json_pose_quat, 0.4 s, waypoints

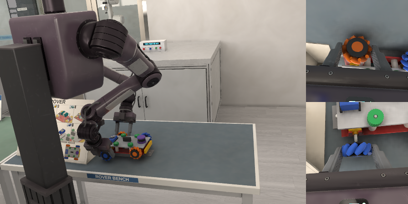R 222 56 837, 53 21 -82, 36 -93 0, 59. L 410 125 837, -53 -21 -82, 36 -93 0, 58. Base. Camera -568 -903 1482, 73 60 -32, 61 -79 -9
{"right": {"position": [0.222, 0.056, 0.837], "rotation": [0.055, -0.938, -0.174, -0.295], "gripper": 0.059}, "left": {"position": [0.410, 0.125, 0.837], "rotation": [0.055, 0.938, 0.173, -0.295], "gripper": 0.058}, "base": [0.000, 0.000, 0.000]}

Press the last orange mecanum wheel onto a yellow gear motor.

{"right": {"position": [0.223, 0.057, 0.847], "gripper": 0.049}, "left": {"position": [0.407, 0.125, 0.848], "rotation": [0.053, 0.938, 0.172, -0.295], "gripper": 0.049}, "base": [0.001, -0.001, 0.000]}
